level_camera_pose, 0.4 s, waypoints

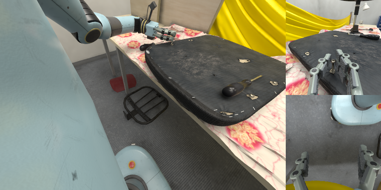R 251 359 -199, 0 100 0, -55 0 83, 104. L 156 188 537, 89 9 -44, -45 2 -89, 11. Camera 1042, 0 78 62, 100 0 0
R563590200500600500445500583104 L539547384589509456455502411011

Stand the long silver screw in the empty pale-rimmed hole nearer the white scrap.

L539547385580510441440501420010
